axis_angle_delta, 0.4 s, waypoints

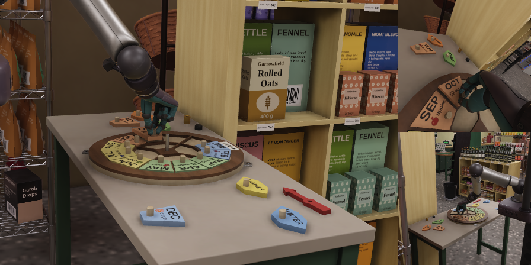R 523 127 51, 1 18 -98, 86 49 10, 5, tips 15 36 125, 24 56 125, 6 56 126, -10 43 56, -22 42 51. Base. Camera 0 -1224 437, 42 87 -26, 90 -42 5

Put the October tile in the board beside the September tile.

position: 0.0 -0.3 -0.9; rotation: 0.23 -0.18 0.96 2.1; gripper: 0.0; thumb: -0.1 1.1 -0.3; index: -0.1 -0.5 -0.2; middle: 0.0 -0.6 -0.2; ring: 0.0 0.0 0.0; little: 0.0 0.0 0.0
base: 0.0 0.0 0.0
